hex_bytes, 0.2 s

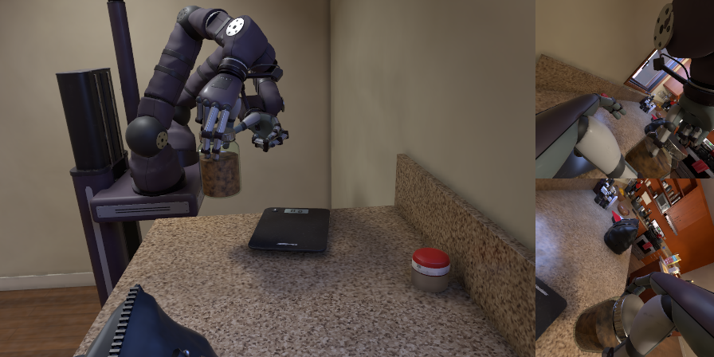R -114 202 813, -26 97 3, -20 -3 -98, 79, tips 15 -6 140, 24 88 140, 6 87 140, -9 37 58, -23 35 52. L -61 208 917, -42 21 -88, -90 0 43, 114, tips 15 25 137, 24 -109 141, 6 -109 141, -9 -32 70, -22 -32 62. Camera 1334, -2 32 95, 100 6 0

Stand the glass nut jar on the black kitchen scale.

92F7AD8187788065F07068008008008008008008008008008008008008008008007F17535EA800800800000800800800800800800800800800800800800800800800
